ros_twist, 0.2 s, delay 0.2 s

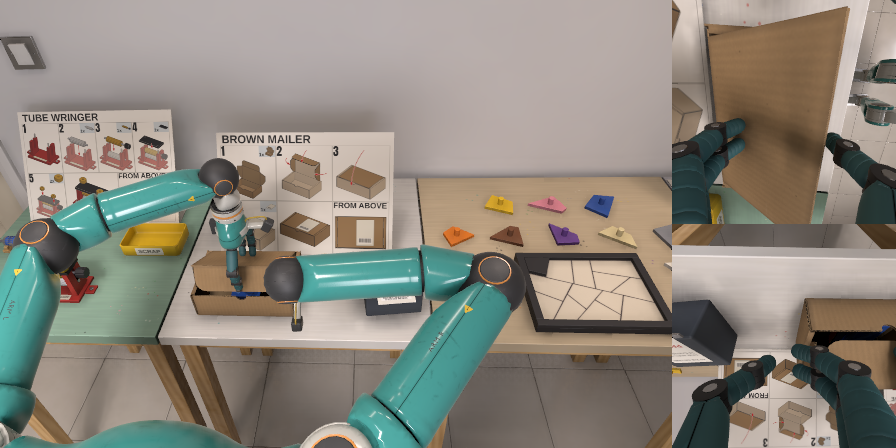R 513 -134 117, 65 1 -76, -5 100 -3, 16, tips 0 -17 145, 12 16 147, -12 16 146. L 577 8 104, 3 -1 -100, -100 0 -3, 82, tips 0 51 145, 12 -48 146, -12 -49 147. Base. Camera -152 -267 840, 76 7 -64, 5 -100 -5

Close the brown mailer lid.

right_twist: {linear: {x: 0.000, y: 0.000, z: 0.000}, angular: {x: 0.00, y: 0.00, z: 0.00}}
right_gripper: {position: 0.015}
right_thumb: {thumb_x: 0.000, thumb_y: 0.000, thumb_z: 0.000}
right_index: {index_x: 0.000, index_y: 0.000, index_z: 0.000}
right_middle: {middle_x: 0.000, middle_y: 0.000, middle_z: 0.000}
left_twist: {linear: {x: 0.013, y: 0.001, z: -0.002}, angular: {x: 0.00, y: 0.00, z: 0.00}}
left_gripper: {position: 0.064}
left_thumb: {thumb_x: 0.000, thumb_y: -0.009, thumb_z: -0.001}
left_index: {index_x: 0.000, index_y: 0.011, index_z: 0.000}
left_middle: {middle_x: 0.000, middle_y: 0.000, middle_z: 0.000}
cmd_vel: {linear: {x: 0.000, y: 0.000}, angular: {z: 0.00}}
